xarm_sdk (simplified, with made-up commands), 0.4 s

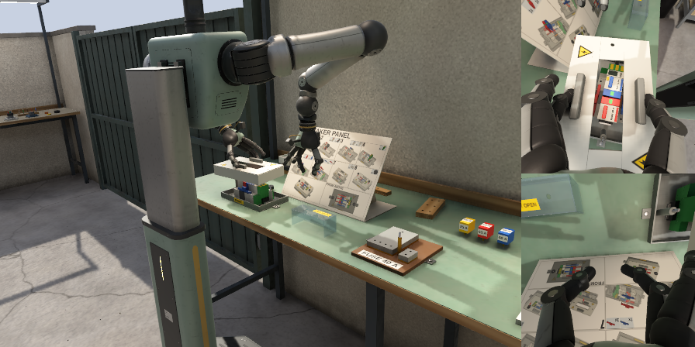R 371 -163 153, -2 0 -100, 7 100 0, 37, tips 0 -28 145, 23 103 129, 0 27 147, -23 101 131. L 324 118 155, 5 -67 -74, -100 -8 0, 101, tips 0 62 146, 23 -77 145, 0 -56 149, -23 -81 144. Base. Camera -753 -1122 603, 65 70 -29, 72 -69 -6
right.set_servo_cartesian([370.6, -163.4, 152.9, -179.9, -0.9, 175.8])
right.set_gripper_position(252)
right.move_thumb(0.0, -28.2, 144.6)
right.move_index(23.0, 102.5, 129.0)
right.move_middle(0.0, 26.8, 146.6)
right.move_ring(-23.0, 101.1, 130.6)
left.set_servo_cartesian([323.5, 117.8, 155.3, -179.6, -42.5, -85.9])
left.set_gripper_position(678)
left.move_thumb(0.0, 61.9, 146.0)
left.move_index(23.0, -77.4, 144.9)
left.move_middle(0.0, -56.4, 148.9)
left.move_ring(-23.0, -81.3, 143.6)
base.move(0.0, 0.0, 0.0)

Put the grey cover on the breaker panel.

right.set_servo_cartesian([370.6, -163.8, 152.9, -180.0, -0.9, 175.8])
right.set_gripper_position(251)
right.move_thumb(0.0, -28.1, 144.7)
right.move_index(23.0, 102.1, 129.5)
right.move_ring(-23.0, 102.7, 129.1)
left.set_servo_cartesian([319.8, 90.7, 156.5, -179.9, -42.4, -92.9])
left.set_gripper_position(580)
left.move_thumb(0.0, 21.5, 144.1)
left.move_index(23.0, -77.8, 144.4)
left.move_middle(0.0, 4.1, 135.3)
left.move_ring(-23.0, -78.0, 145.2)
base.move(0.0, -0.1, 0.0)
